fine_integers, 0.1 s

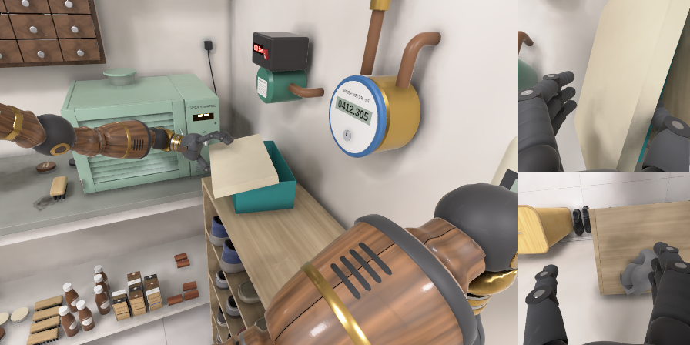R 699 -237 1114, 0 0 -100, 0 100 0, 126, tips 0 -75 145, 23 74 147, 0 74 147, -23 74 147. L 694 523 1057, 81 -57 -13, -25 -14 -96, 90, tips 0 60 144, 23 -47 147, 0 -47 147, -23 -47 147. Camera 428 -353 1518, 35 79 -50, 92 -39 3
69904,-23669,111418,-8,-31409,2,12610,0,-7529,14510,2303,7361,14675,0,7361,14675,-2303,7361,14675,69413,52344,105665,-11909,16985,-17049,8966,0,6008,14447,2303,-4742,14675,0,-4728,14672,-2303,-4725,14668

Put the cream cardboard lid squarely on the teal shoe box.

69891,-23669,111424,-7,-31412,0,12610,0,-7528,14510,2303,7360,14675,0,7360,14675,-2303,7360,14675,68816,52331,104985,-12104,17184,-16870,8909,0,5913,14540,2303,-4778,14675,0,-4764,14671,-2303,-4760,14668
